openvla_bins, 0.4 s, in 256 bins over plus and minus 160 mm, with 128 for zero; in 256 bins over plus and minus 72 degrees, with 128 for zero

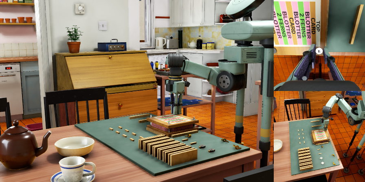R 187 95 1626, 1 99 17, -52 -14 84, 22. Base. Camera 1199, -2 -99 -16

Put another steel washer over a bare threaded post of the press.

128 125 127 128 128 128 63 128 128 128
